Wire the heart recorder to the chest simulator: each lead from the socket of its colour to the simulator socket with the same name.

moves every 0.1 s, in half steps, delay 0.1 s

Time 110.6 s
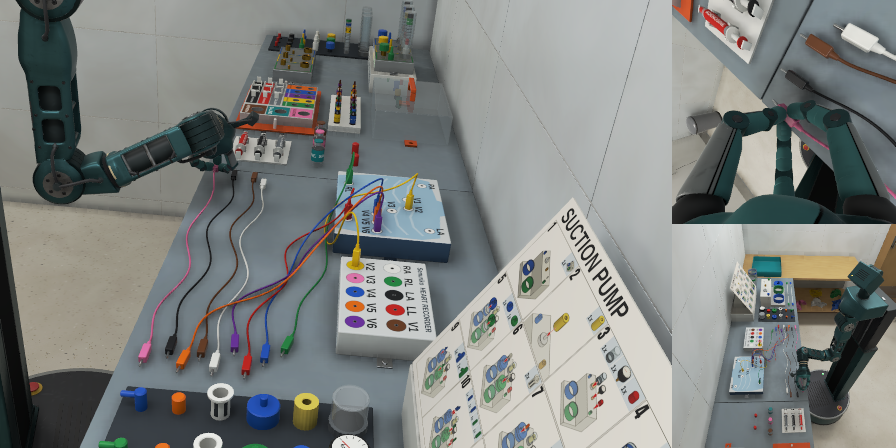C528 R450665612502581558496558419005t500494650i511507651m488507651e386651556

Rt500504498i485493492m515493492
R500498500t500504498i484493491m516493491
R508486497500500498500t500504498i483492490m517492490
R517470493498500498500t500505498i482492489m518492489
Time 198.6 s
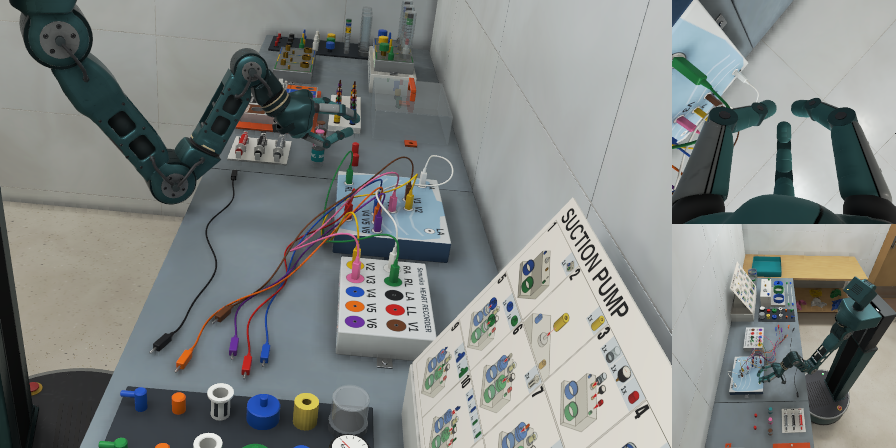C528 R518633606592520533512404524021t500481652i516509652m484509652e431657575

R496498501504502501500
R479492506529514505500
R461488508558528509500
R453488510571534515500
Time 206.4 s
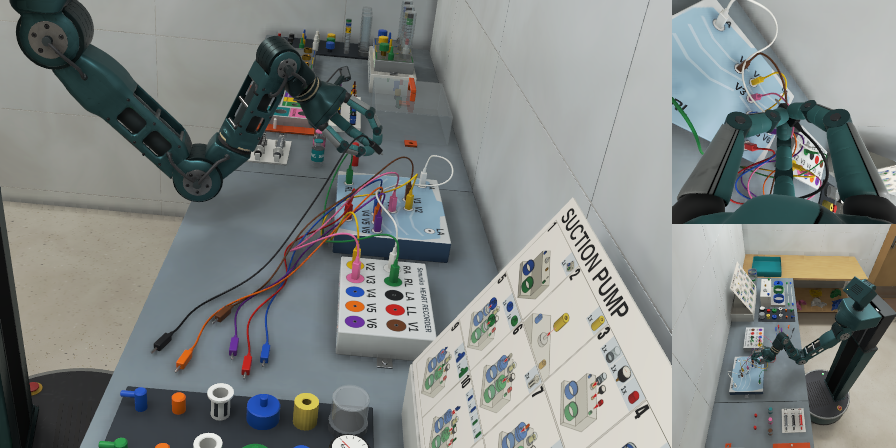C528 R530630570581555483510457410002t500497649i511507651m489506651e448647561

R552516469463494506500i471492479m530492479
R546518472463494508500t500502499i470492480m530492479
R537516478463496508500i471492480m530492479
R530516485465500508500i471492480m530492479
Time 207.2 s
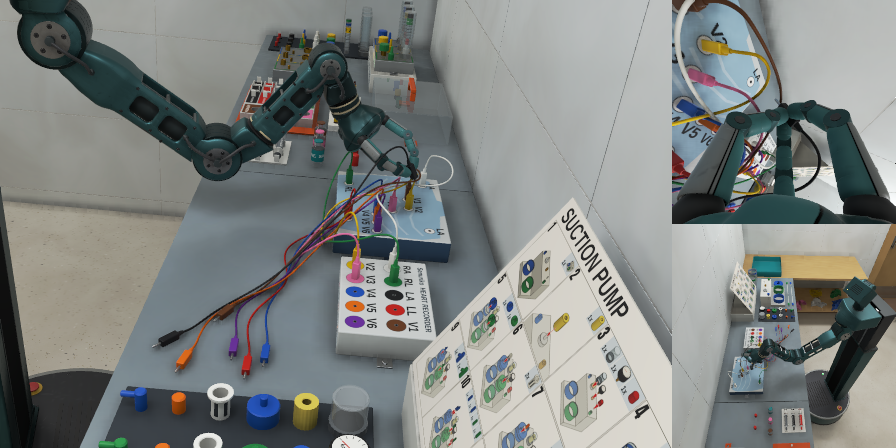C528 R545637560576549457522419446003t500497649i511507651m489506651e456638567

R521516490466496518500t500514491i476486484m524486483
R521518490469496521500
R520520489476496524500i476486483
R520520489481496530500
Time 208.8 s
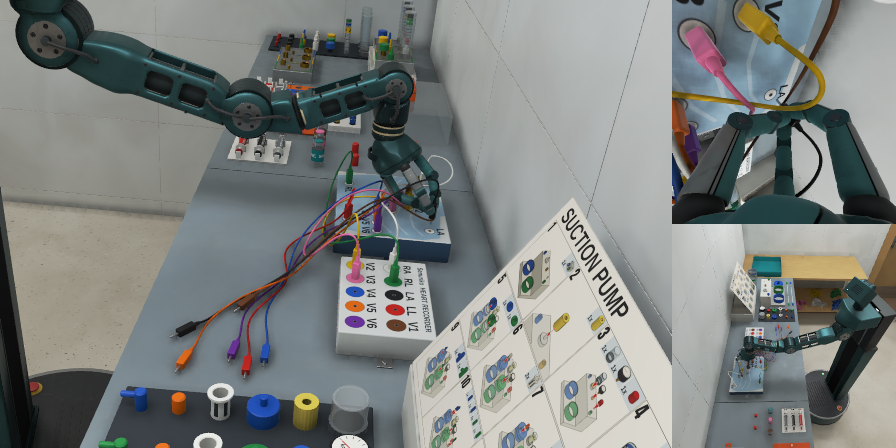C528 R556653554560576474570435472001t500500648i512507651m489506651e470613561

hold
hold
hold
hold
R500504500502500500500
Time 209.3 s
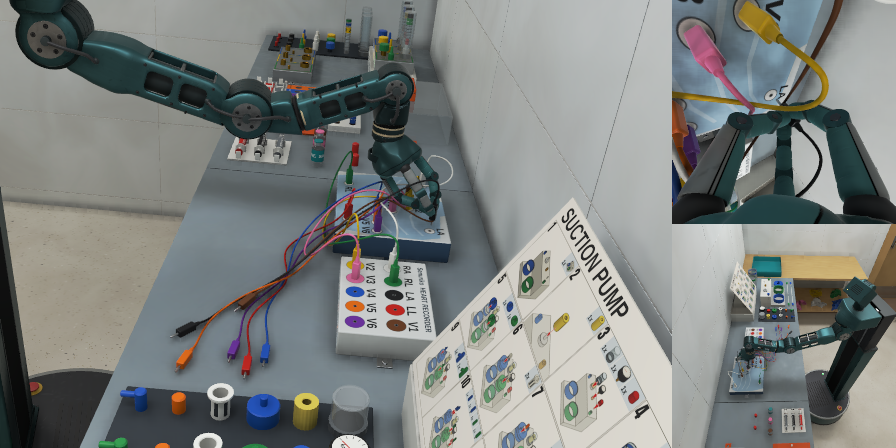C528 R556653554560576474570435472001t500500648i512507651m489506651e470613560

R500508498502500502500
R499510496
R499510496500500502500
R500510498
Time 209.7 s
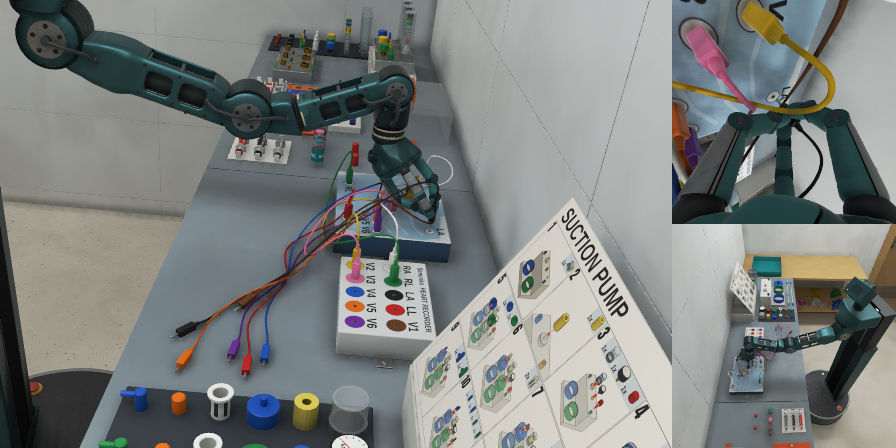C528 R556654554559577475571436471001t500500648i512507651m489506651e470613560

R500508500
R502510500
R502510500
R502510500
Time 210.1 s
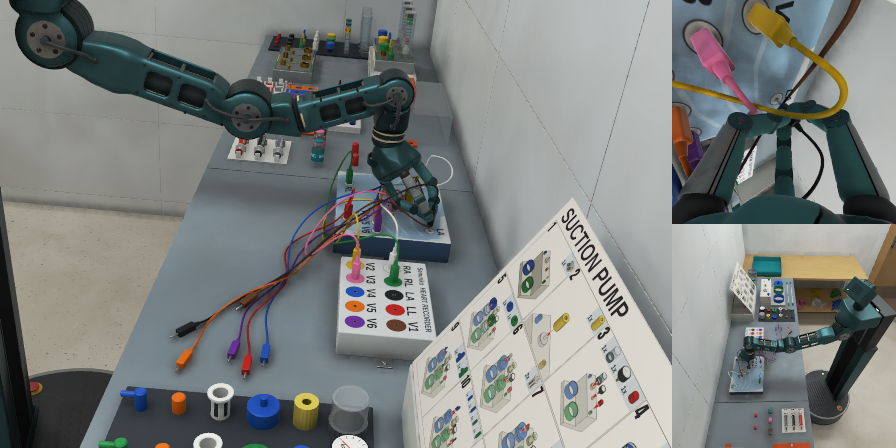C528 R556656553559577475571436471001t500500648i512507651m489506651e470613560

R500512500
hold
hold
hold
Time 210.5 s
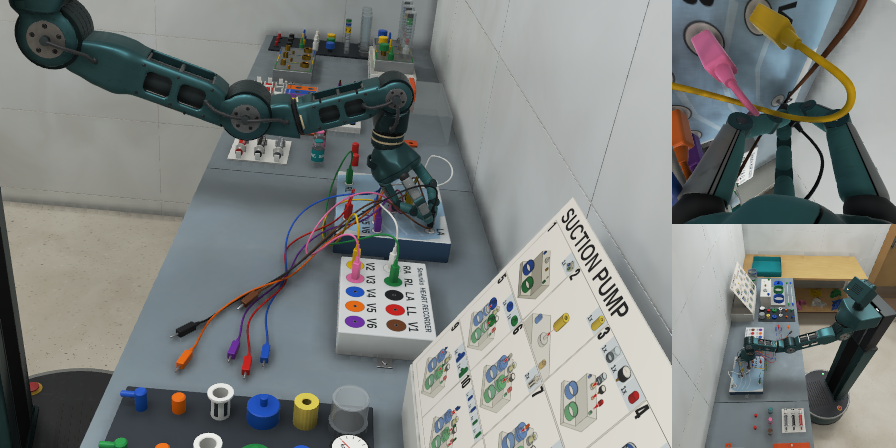C528 R556657553559577476571436471001t500500647i512507651m489506651e470614560

R502512502
R502518502
R502520502
R502522502
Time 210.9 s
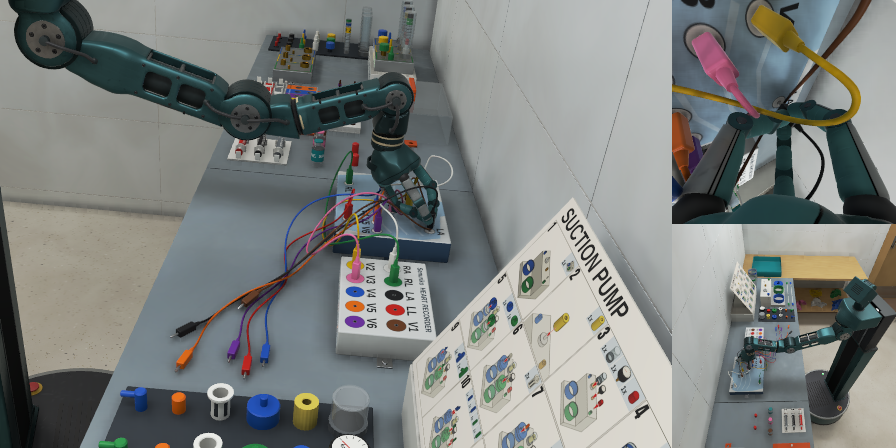C528 R556658553559577476571436471001t500500647i512507651m489506651e470614560

R502522502
R504526499
R504530499
R504532499
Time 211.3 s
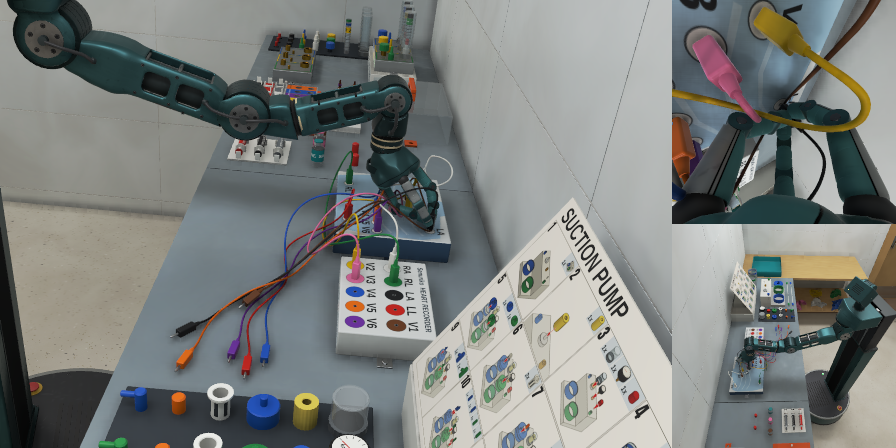C528 R556658553560576476571436471001t500501647i512507651m489506651e470614560

R504532499
hold
hold
hold
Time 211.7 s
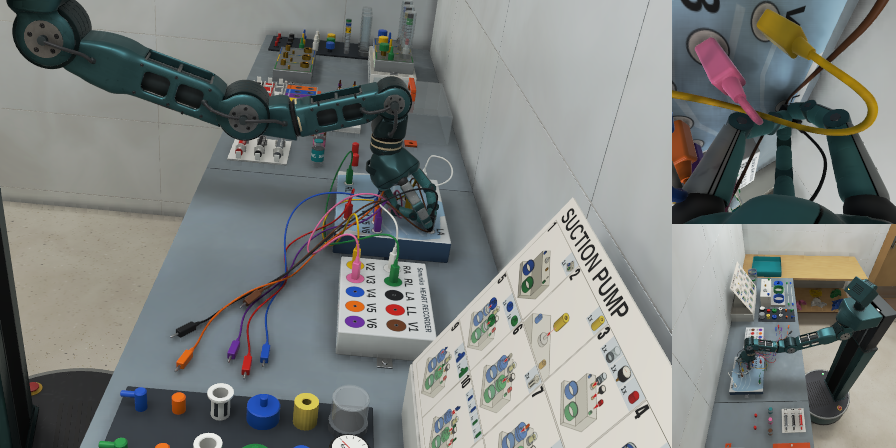C528 R556659553560577476571436471002t500502646i512507651m489506651e470614560

R504520499
R504514499t500508495i476486483
R502508500t500502498i482490488m518490488
R500502500t500490503i494497497m505497497
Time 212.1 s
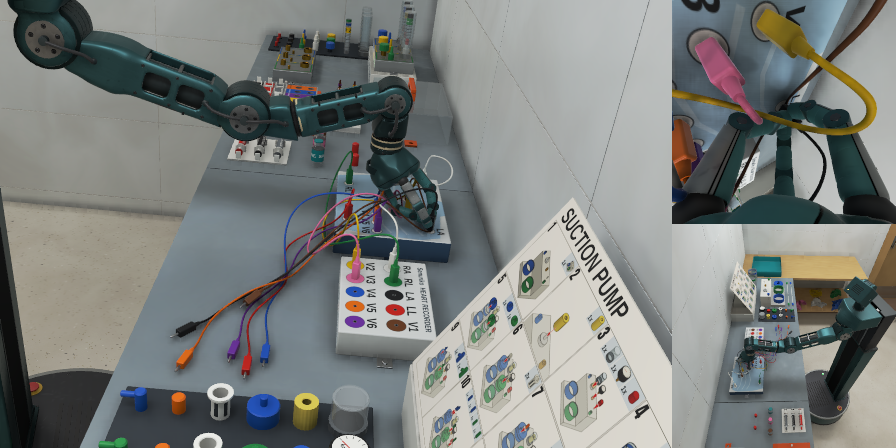C528 R556659553559577476571436471002t500501647i512507651m489506651e470614560

R500502500t500481506i504502501m496502501
R500502500t500481506i505503501m494503501
Rt500485504m495503501
R500500500t500490502
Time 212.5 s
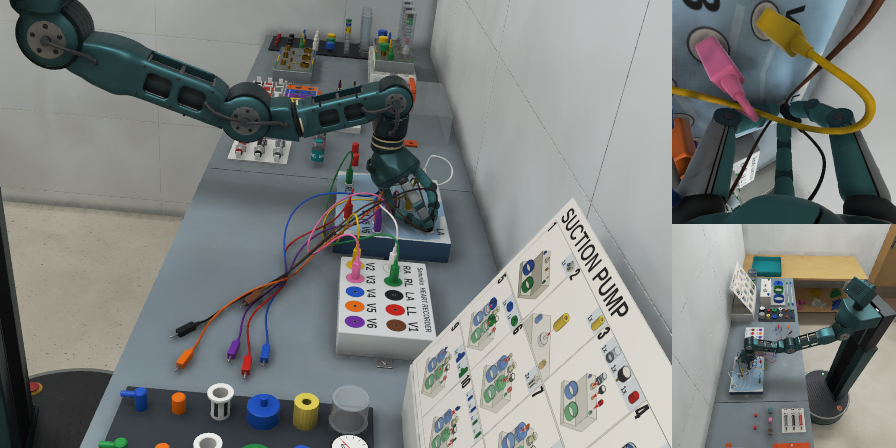C528 R556659553559577476571436471018t500484652i515509652m485509652e470615560

R496500503m499500500
R493498505
R493492505i499500500
R495486505
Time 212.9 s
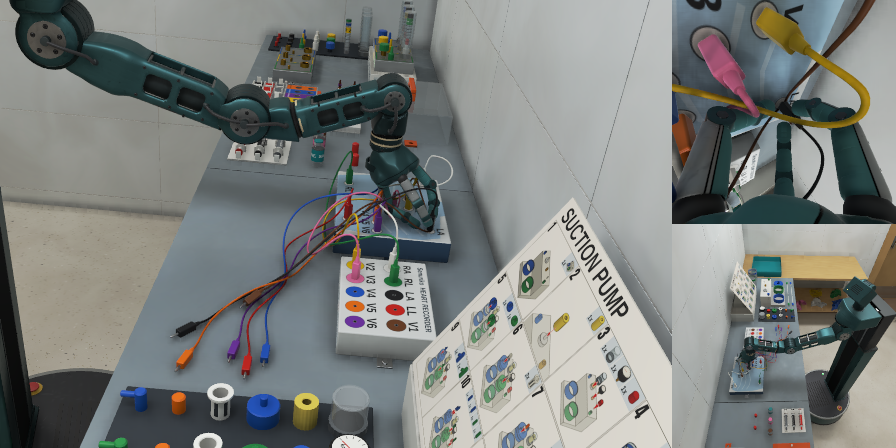C528 R555658554559577475571436471024t500478653i517510653m483510652e470615560

R499480504t500498501
R502478502t500503500i498499500m502499500
R504480501t500507499i496497500m504498500
R502486500t500508499m504498500
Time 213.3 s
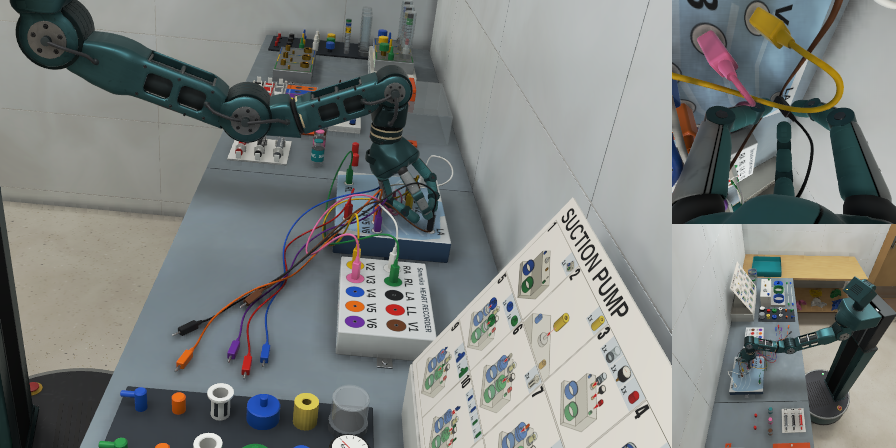C528 R555654554559577475571436471023t500477654i516509653m484509652e470615560

Rt500507499i495497500m504498500
Rt500506500i495497500m504497500
R502500500t500505500i495497500m504497500
R502502500t500505500i495497500m505497500
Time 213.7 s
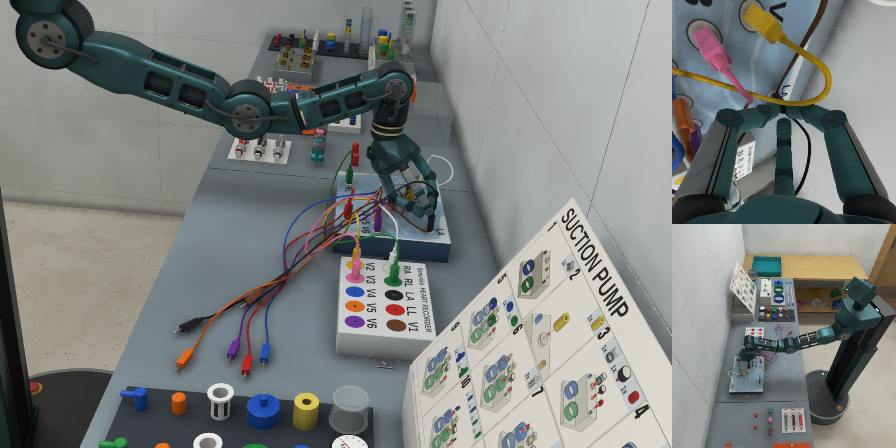C528 R555653554559577475571436471008t500487653i510506653m489506653e470613560

R502506500t500506500i495497500m505497500
R500510500t500506500i495497500m505497500
R500510500t500506499i494497499m505497499
R500514500t500503498i496497497m504498497
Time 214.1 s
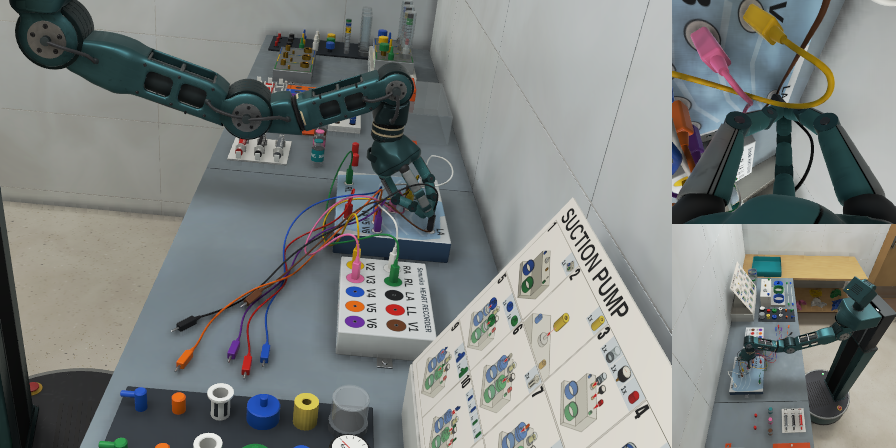C528 R556653554559577475571436471000t500492654i506504654m493504654e470613560

R500520500t500504497i494496496m506497496
R500524500
R498528500
R498532500
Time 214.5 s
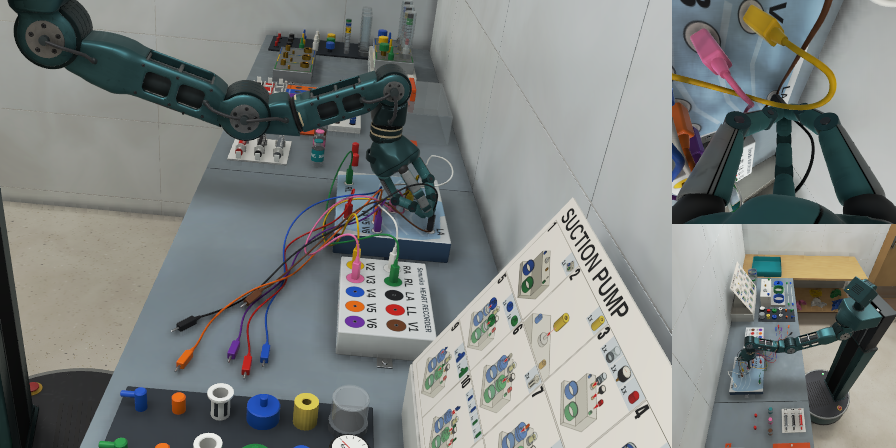C528 R556653554560576475570435471000t500492653i507504654m492504653e470614560

Ri493496496
hold
R500532500
hold
R498530500
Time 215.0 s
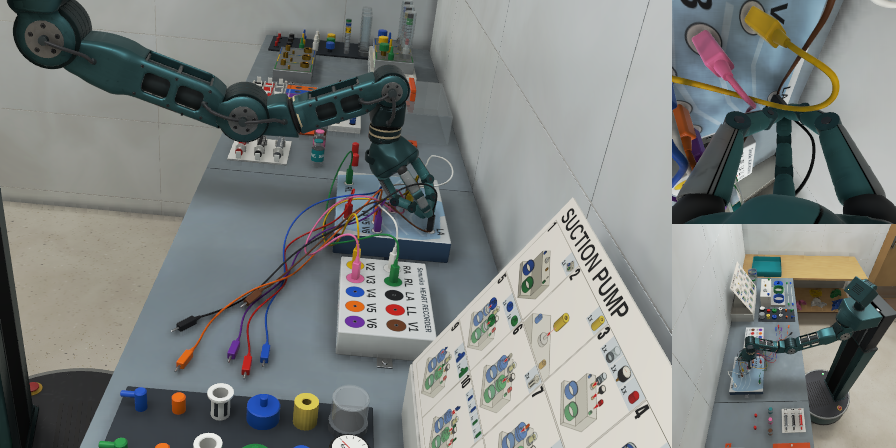C528 R556654554561575475569434471000t500492653i507504653m492505653e470615560

hold
hold
R500522498
R500516500
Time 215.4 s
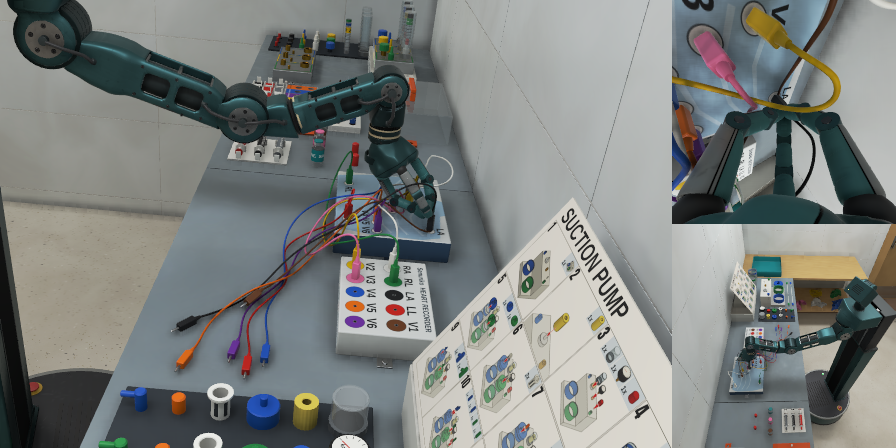C528 R555654554561575475569434471000t500492653i507504653m492505653e469616560

R500508500t500500499i497498498m503498498
R500502500t500494500i504502499m497502499
Rt500490500i509505499m493504499
R500500500502498502500t500491500i509505500m492505500
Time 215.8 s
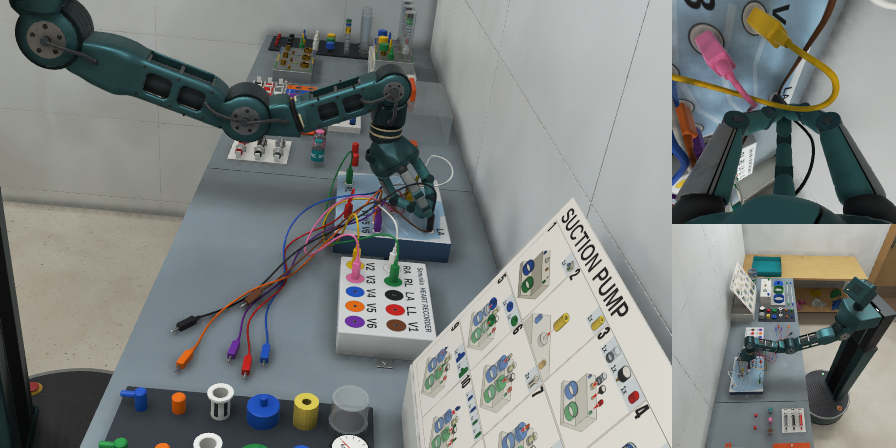C528 R555654554559576475571436471002t500490652i507504653m491505653e470615560

Rm492504500
Rm497502500
hold
hold
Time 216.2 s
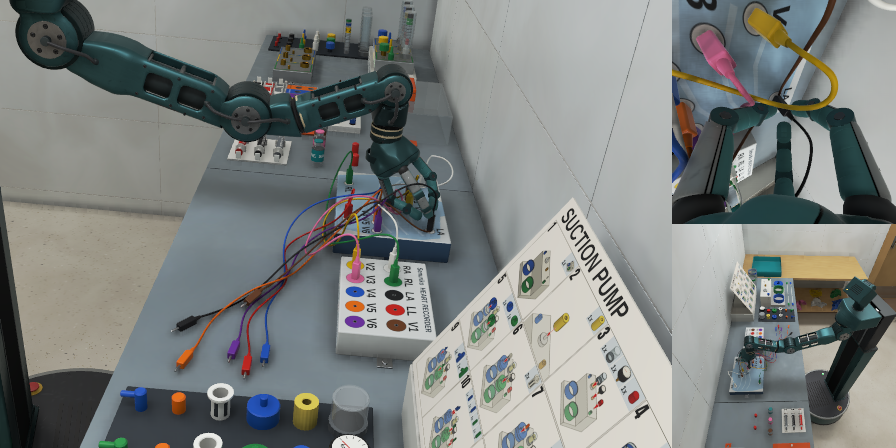C528 R555654554559577476571436471021t500482652i516509653m483510652e470614560

R500506500
R500514498
R502518498
R504520497
R504518499
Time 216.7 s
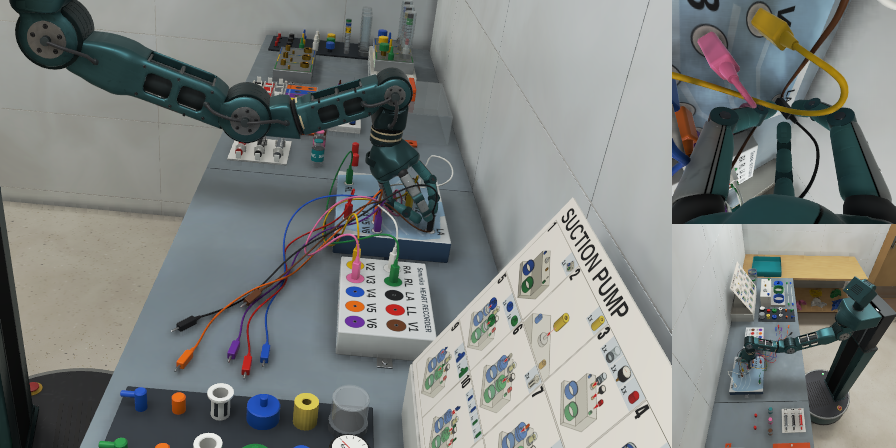C528 R555656554559577476572436471021t500482652i516509653m483510652e470615560

R504514499
R504508499
Rt500499501
hold
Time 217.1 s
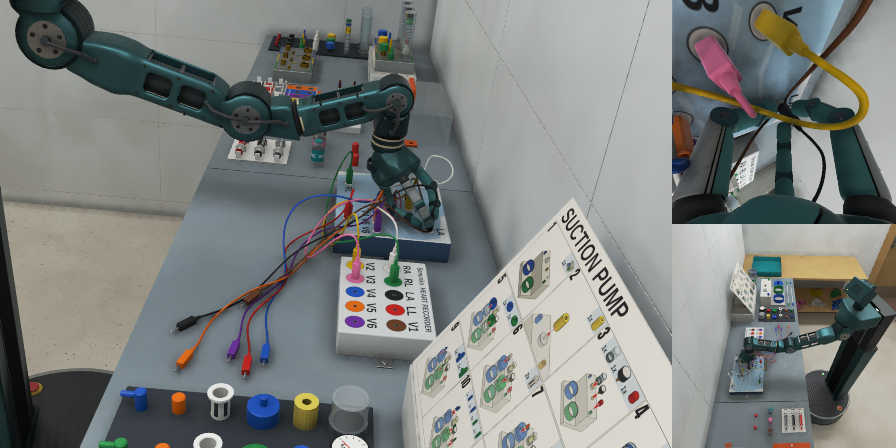C528 R556658554559578477572437471021t500482652i516509653m483510652e470614559

Rt500502501i497498500m502499501
Rt500505500i495497500m504498500
Rt500506500
Rt500506500i495497500m505497500
